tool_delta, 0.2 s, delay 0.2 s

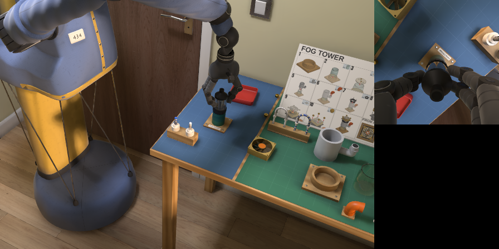R 165 939 1244, 1 100 0, -98 1 -20, 38, tips 0 -32 176, 15 29 178, -15 28 178. Base. Camera 1059, 3 65 76, 100 -4 0

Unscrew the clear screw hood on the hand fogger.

R501500498501500403485t500520494i500485496m500486496 B500500500
